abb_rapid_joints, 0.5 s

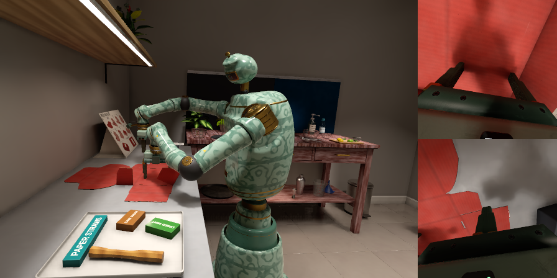R joints 109 33 -110 78 127 -97 77, 582 -230 78, -1 -8 -100, -6 -99 8, 0. L joints 63 12 -57 94 106 -137 22, 482 33 15, -1 -8 -100, -100 6 0, 99. Torso joints 272. Base. Camera 383 1104 384, -12 -98 -17, -99 11 5
T_ROB_R: MoveAbsJ [109.2,32.5,-109.5,78.5,126.8,-96.8,76.9], vmax, fine, tool0;
T_ROB_R: g_MoveTo 0.0;
T_ROB_L: MoveAbsJ [62.8,12.3,-56.9,94.0,106.5,-137.0,22.3], vmax, fine, tool0;
T_ROB_L: g_MoveTo 99.2;
Set_torso [271.8];
Set_base [0.0,0.0,0.0];

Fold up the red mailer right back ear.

T_ROB_R: MoveAbsJ [101.2,30.9,-109.4,75.4,119.0,-89.9,73.8], vmax, fine, tool0;
T_ROB_L: MoveAbsJ [61.2,12.0,-56.3,93.2,104.6,-136.2,20.5], vmax, fine, tool0;
T_ROB_L: g_MoveTo 99.7;
Set_base [-0.1,0.0,0.0];
